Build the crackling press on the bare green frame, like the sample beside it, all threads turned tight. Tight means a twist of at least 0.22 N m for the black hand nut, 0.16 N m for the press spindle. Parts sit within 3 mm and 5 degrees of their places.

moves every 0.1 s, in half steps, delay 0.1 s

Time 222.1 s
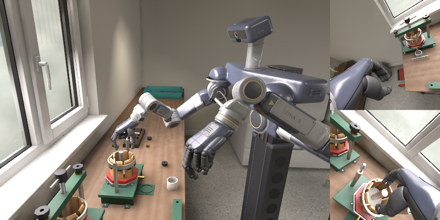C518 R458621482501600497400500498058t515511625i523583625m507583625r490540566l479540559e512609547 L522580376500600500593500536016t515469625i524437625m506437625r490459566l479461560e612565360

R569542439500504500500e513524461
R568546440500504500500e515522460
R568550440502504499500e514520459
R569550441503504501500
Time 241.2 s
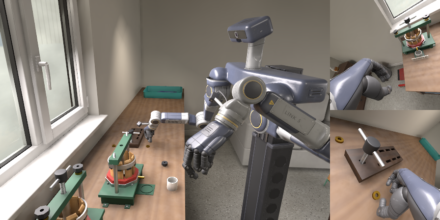C518 R475671604500600500461500592022t517521606i517572608m506544574r490540566l478539559e564624581 L522580376500600500593500536016t515469625i524437625m506437625r490459566l479461560e612565360

hold
R501498502
hold
hold
hold
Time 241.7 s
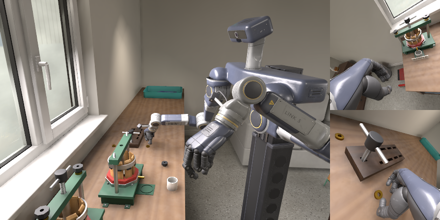C518 R474674604500600500461500592022t517521606i517572608m506544574r490540566l478539559e564624580 L522580376500600500593500536016t515469625i524437625m506437625r490459566l479461560e612565360

R502498499
hold
R502500499
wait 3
R502520499
R502540499
R500542500
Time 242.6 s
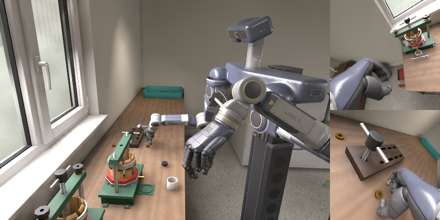C518 R475677603500600500461500592022t517521606i517572608m506544574r490540566l478539559e564625579 L522580376500600500593500536016t515469625i524437625m506437625r490459566l479461560e612565360

R502532499e499502498
R502516499
hold
hold
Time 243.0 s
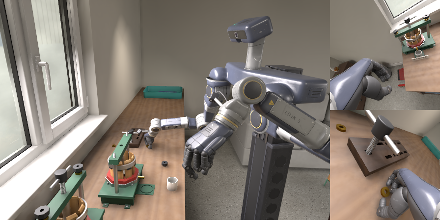C518 R474682603500600500461500592021t517521606i517572607m506544574r490540566l478539559e564626578 L522580376500600500593500536016t515469625i524437625m506437625r490459566l479461560e612565360

R503502501t500504500i500496501
Rt501505500
R502502499i501495500
Ri500495500
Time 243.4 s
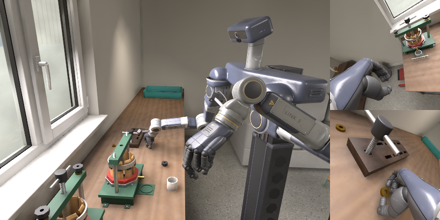C518 R474682603500600500461500592015t517526606i517568608m506544574r490540566l478539559e564626578 L522580376500600500593500536016t515469625i524437625m506437625r490459566l479461560e612565360

Rt500502500i501495500
Ri500496500
Rt500503500i500496500
Rt500499500i500499500
Rt500502499i500498499m500500498r500501498l501501499
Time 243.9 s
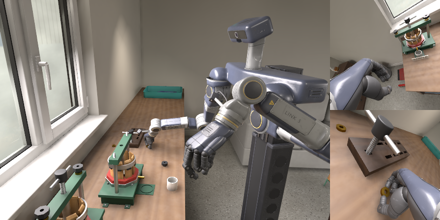C518 R474682603500600500461500592011t517527607i518564608m506544574r490540566l478539559e564626578 L522580376500600500593500536016t515469625i524437625m506437625r490459566l479461560e612565360

Ri500497499m500500497r500500497l501501497
R503500501t500504499i500496499m500500497r500500497
R503492501m500500497r500500497l500500498
R503484501i501495499m500500497r500500497l500500498
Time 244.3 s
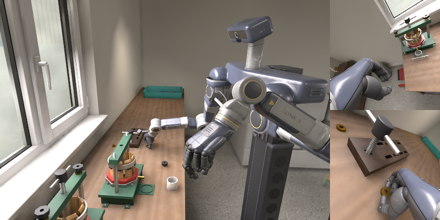C518 R475682603500600500461500592010t517528606i518564608m506544570r490540563l479540556e564626578 L522580376500600500593500536016t515469625i524437625m506437625r490459566l479461560e612566360

R501472502m500500497r500500497l500500498
R500468500i501495498m500500497r500500497l500501498
R500478500
Rm500501497r500501498l500501498
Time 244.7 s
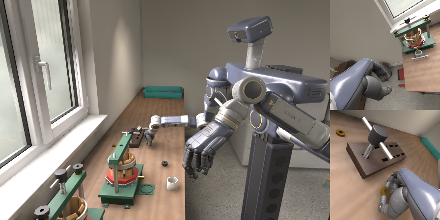C518 R474677603500600500461500592010t517529607i518564608m506544567r490540560l479540554e564625579 L522580376500600500593500536016t515469625i524437625m506437625r490459566l479461560e612565360

hold
R503500501
R503496501r499501499
R503474501
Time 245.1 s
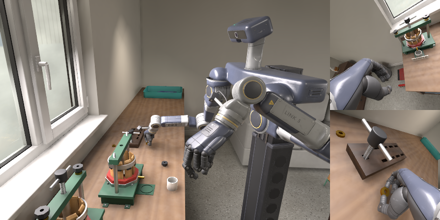C518 R474677603500600500461500592011t518529607i518564608m506545564r490541558l478541552e564625579 L522580376500600500593500536016t515469625i524437625m506437625r490459566l479461560e612565360

R500448500
R495424496e487480523
R490408485e476474528
R480406470e461472525
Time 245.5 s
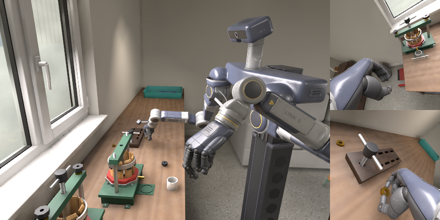C518 R473661602500600500461500592011t518529607i518564608m506545564r490542558l478541552e562621583 L522580376500600500593500536016t515469625i524437625m506437625r490459566l479461560e612565360

R470412455e447470519
R462424441500492500500e441470513
R456434430500482500500
R455442424500480500500
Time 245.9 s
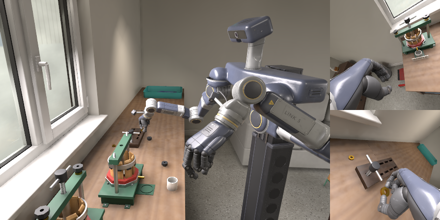C518 R466645591500600501457499590011t518529607i518564608m506545564r490542558l478541552e553617586 L522580376500600500593500536016t515469625i524437625m506437625r490459566l479461560e612565360

R455448420500480500500
R455454415500480500500e435470489
R457458414500480500500e438470485
R461462412501480502500e439472478
